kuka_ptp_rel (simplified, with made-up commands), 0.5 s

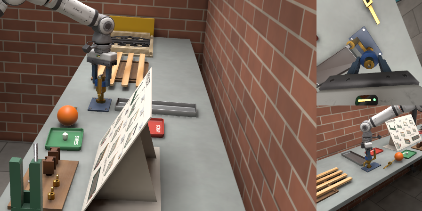R joints -48 42 75 0 63 157, 489 480 92, 0 0 -100, -95 31 0, 51. Torso joints 452. Camera 1023 -1226 636, -16 93 -33, 98 20 7

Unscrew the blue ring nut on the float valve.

PTP_REL {A1 0.05, A2 0.10, A3 -0.37, A4 0.09, A5 0.35, A6 -58.79}
GRIP(40.8)
